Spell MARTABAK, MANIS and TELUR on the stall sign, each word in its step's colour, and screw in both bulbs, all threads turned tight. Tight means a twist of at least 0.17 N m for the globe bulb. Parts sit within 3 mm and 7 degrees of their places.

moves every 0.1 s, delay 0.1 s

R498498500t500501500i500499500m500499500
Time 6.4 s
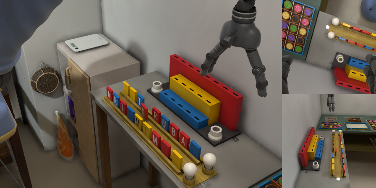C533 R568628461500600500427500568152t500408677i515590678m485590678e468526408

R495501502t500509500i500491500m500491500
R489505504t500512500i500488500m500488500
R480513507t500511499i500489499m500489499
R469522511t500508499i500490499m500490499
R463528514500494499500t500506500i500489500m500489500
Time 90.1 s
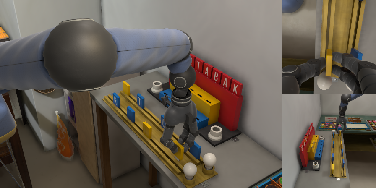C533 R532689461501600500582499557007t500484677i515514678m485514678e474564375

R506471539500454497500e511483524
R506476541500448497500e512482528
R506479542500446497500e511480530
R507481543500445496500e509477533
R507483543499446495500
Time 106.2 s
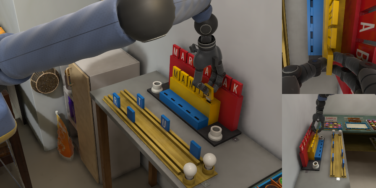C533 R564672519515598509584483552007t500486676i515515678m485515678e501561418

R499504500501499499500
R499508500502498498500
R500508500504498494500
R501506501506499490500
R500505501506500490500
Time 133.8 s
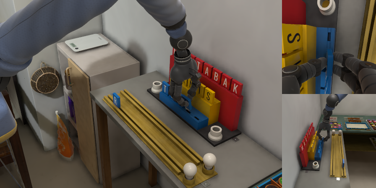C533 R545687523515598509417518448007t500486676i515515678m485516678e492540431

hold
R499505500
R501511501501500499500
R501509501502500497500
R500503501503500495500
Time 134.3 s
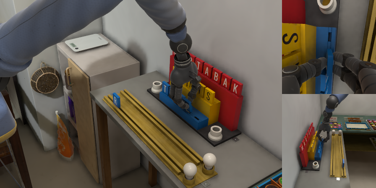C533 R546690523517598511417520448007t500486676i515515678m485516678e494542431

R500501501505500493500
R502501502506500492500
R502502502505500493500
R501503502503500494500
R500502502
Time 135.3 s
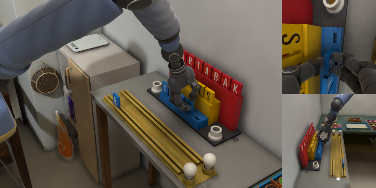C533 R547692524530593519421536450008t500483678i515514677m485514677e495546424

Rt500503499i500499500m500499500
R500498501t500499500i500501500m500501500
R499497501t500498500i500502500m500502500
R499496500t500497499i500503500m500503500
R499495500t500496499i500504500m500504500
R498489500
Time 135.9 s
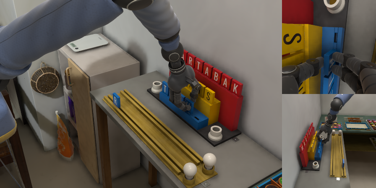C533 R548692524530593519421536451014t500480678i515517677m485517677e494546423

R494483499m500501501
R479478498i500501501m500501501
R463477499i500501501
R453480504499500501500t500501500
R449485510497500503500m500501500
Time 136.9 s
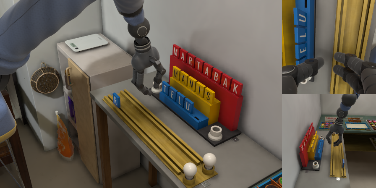C533 R508678532516598509417518447019t500478677i515520678m485520678e487533431

R450504521493500512500e522519529
R450508521495500509500e520518531
R452512520497500506500e521522529
R458518517e519521528
R468522513e519523524
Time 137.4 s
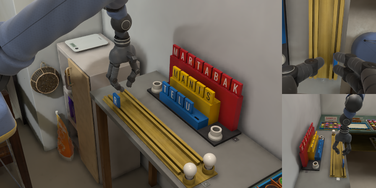C533 R481683543501600500415500447019t500478677i515520678m485520678e496540449

R481519508e518525514
R492513503e515523503
R497506501e509515498
R498501500
hold
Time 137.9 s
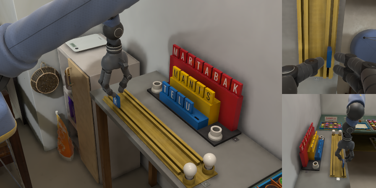C533 R475691546499600500415499447019t500478677i515520678m485520678e503549457

hold
R499508500
R499517500t500505499i500496500m500496500
R499518501t500506499m500495500
R498514501500500501500t500506500i500495500
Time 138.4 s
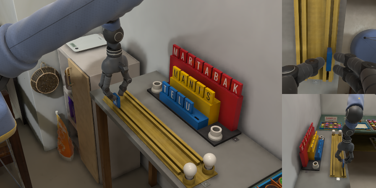C533 R475696546499600499416499447015t500481677i515518678m485519678e505551459

R498506500t500505500i500495500m500495500
R499498499t500499500i500495500m500495500
R499490499t500502499i500499500m500499500
R500483499t500506497i500497498m500498498
R508474494t500511496i500496498m500496498
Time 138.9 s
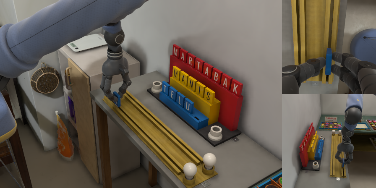C533 R475697546498600500415498447009t500483677i515515679m485515678e505552460

R518467488500500499500i500494497m500495497e493494465
R529470482m500494498e494500457
R538478477501500498500e495506454
R542484475501500497500e496510454
R544488474501500496500m500493498e497513457
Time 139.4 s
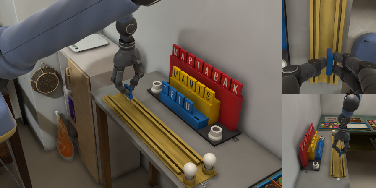C533 R490683537500600502416501446007t500485676i515515678m485515678e502550440

R544491475502500495500e497516460
R544493476502500495500e497518462
R545495475501501495500e498521466
R546498476501501495500e498521468
R546500477502500495500
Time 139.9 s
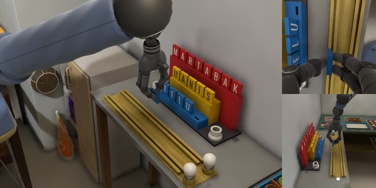C533 R516679523507600506416509447007t500485676i515515678m485515678e499559417

R547501478502500494500
R547504479501500494500
R546507482501500495500
R542510488501500496500
R536511494e506514499
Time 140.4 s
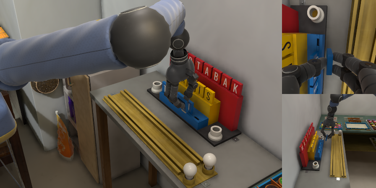C533 R542682512514599510417517447007t500485676i515515678m485515678e498569404

R523510499e506508504
R512508502
R504503502
hold
hold
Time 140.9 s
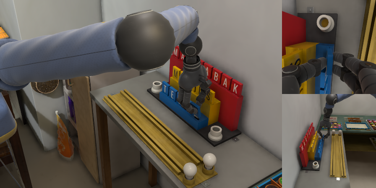C533 R552687511515598509417518447007t500485676i515515678m485515678e500572406

R499498500
hold
R499501501501501499500
R499503502502501500500
R500505502501500500500
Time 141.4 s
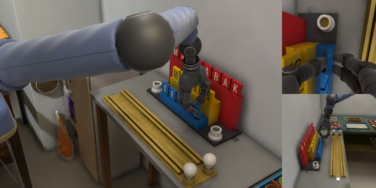C533 R552688512516598510417519448007t500485676i515515678m485515678e500572405

R500506501
R500504501501500498500
R500502501503500495500
R501501501505500492500
R502501502506500492500
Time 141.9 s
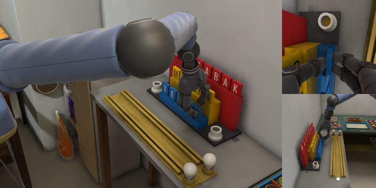C533 R553691513521597513418525449007t500485676i515515677m485515678e501575404

R502502502505500493500
R501503502503500494500
R500501502502500496500
Ri500496499m500495498
hold
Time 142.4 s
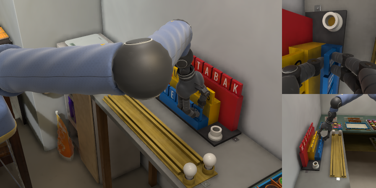C533 R554692513530594519421535451008t500483677i515514677m485514677e499582397

hold
Rt500505498i500498500m500497500
Rt500499500i500499500m500500501
R499497500t500499500i500501500m500501500
R499497500t500498500i500503500m500503500
R499497500t500497500i500504500m500504500
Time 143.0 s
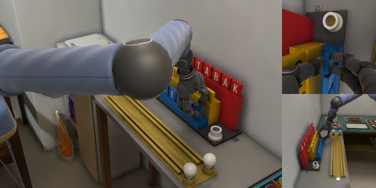C533 R554692513530593520421536451011t500481678i515514677m485515678e499583396

R499495500t500497499i500504500
R498490500t500497499
R498484498t500499499i500501501
R499475490i500501501m500501500
R500469480499499500500t500496500i500505501m500505501e491517477
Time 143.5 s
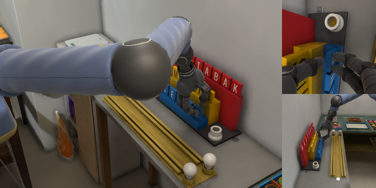C533 R554688513530593520421536451019t500477677i515519677m485519678e498582395

R500475471498495501500t500488500i500513501m500514501e490528472
R501485465496491501500t500485499i500516500m500516500e490534472
R501491468495490501500t500489500i500512500e493533479
R500495479495492500500t500495500
R500498486496493500500
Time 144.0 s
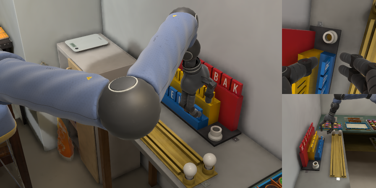C533 R555678498527594520427533441048t500464676i515534678m485534678e493597381

R499499488497494500500m500501500
R499499488497495501500
R500498488497494501500
R500498488497494500500e498512495
R499499489498495500500e496503495
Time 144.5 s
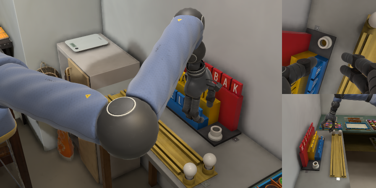C533 R555678491523596518434529430051t500462677i515536678m485536678e492606378

R499498489498494500500e495498495
R499498488497494500500e495499494
R499500487497494501500e495498494
R500501487498494501500e494492495
R500500487498494501500e492487493
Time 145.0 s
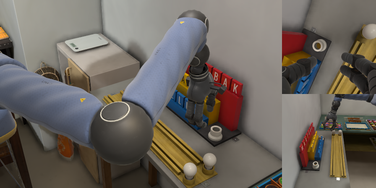C533 R556678484521596516443525422051t500462677i515536678m485536678e489605375

R499500488498493501500e491481494
R499500488498493500500e491480495
R500500487498494500500e493485497
R500504478497489501500
R501510465495481502500
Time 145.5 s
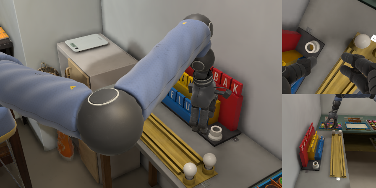C533 R556679476518597515453522415051t500462677i515536678m485536678e485595372

R502516457494477503500e483463495
R502522458495477503500e486463500
R500526469497483502500e494484501
R499529483498492501500e501502500
R499525493
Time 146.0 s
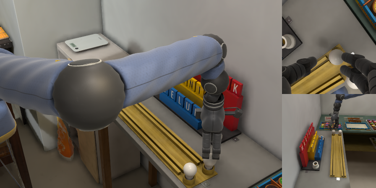C533 R557690456508599511487512402051t500462677i515536678m485536678e477580369

R499516498500500500500
R499507500
hold
hold
R498498500t500501500i500499500
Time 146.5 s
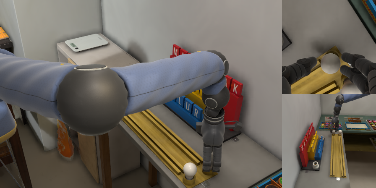C533 R557699454507599511489512401051t500462677i515536678m485536678e478582370

Rt500505500i500495500m500495500
R498498499499499500500
R498499499t500505500i500495500
Rt500505500i500495500m500496500
Rt500505500i500495500m500496500
R499496500t500505500i500495500m500496500
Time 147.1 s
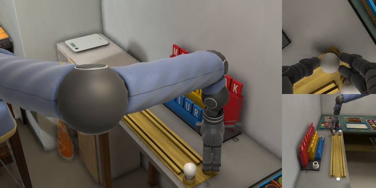C533 R557699454507599510490511401039t500469677i515530678m485531678e478582370

R498489500t500500499i500500499m500496500
R499482503500499499500t500503499i500497499m500499500
R503478514500493499500t500508498i500494499m500496499
R507478525500486500500t500512497i500492498m500494498
R508484526499484501500t500510497e522525513
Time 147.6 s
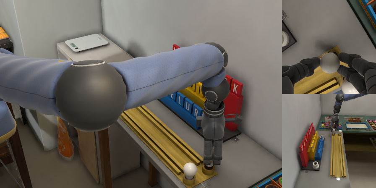C533 R558693456507599511495511401035t500471677i515528678m485528678e479581371

R506492520499486501500t500510497i500491498m500493498e519527510
R504496515500487500500t500511497m500492498e514519509
R503495514500486500500i500491498e512510510
R503494515500486500500
R504495516500487500500
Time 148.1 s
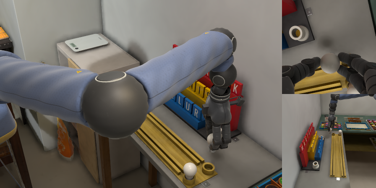C533 R562689467503599511522510403034t500472677i515528678m485528678e488590377

R504496516500487500500e508478519
R505496518500484500500e506463525
R506495521501481499500e506455534
R506495524502480500500e506456538
R506495524502480500500e508469536
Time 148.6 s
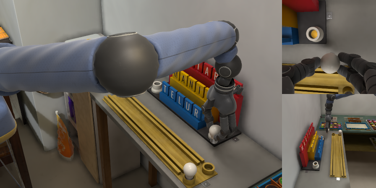C533 R565687478499599511550510414034t500472677i515528678m485528678e492573391

R508496526501483499500e511483533
R509497532501490499500e514491534
R509498531501495500500e514496530
R505500521
R502501510
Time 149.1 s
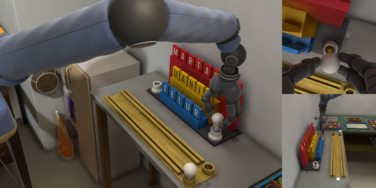C533 R570687494495599512571511430034t500472677i515528678m485528678e498561411

hold
R498498500
hold
hold
R499502500
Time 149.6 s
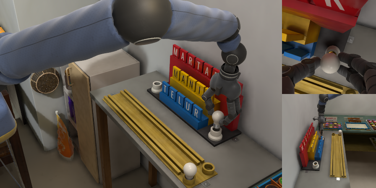C533 R571687497496599512571512431034t500472677i515528678m485528678e499561413

R499506499
R498508499
R498506500500502499500
R498503500500512499500
R499500500500523500500
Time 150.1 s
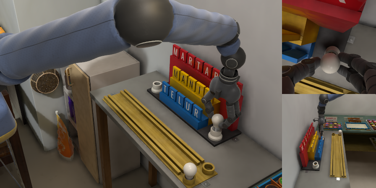C533 R571691497496599512570511430034t500472676i515528678m485528678e500562413

R499500500500534500500
R499500500500543500500e502522484
R499500500501546500500e503527483
R499499500500546500500e504524488
R499499500500545500500
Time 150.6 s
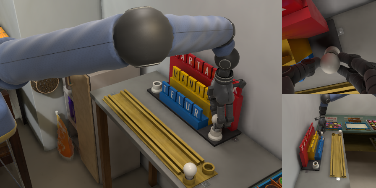C533 R571691497505599513512512401033t500472677i515528678m485528678e500571405

R499499501500545500500
R499499501500545500500
R499499500500545500500e506503510
R499499500500545500500
R499499500500545500500
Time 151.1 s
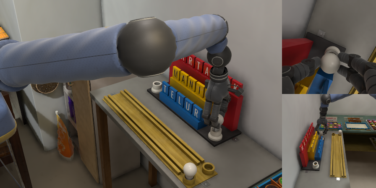C533 R571691497512599505432512427033t500472677i515528678m485528678e502575406

R499499500500546500500e509499519
R499498500499546500500
R499498500500546500500
R499499500500547500500e508501519
R499498500500548500500
